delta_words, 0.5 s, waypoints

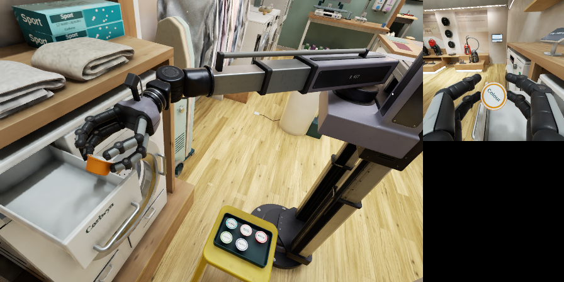R -169 280 270, -37 13 -92, -93 0 37, 41, tips 18 -29 147, 18 29 146, -18 30 146, -18 -29 146. Camera 1529, 7 65 76, 99 -11 0

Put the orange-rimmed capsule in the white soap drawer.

R left 75 down 55 near 18 tipaway 12 cw 4 tipright 5i500500500m500486497r500512497
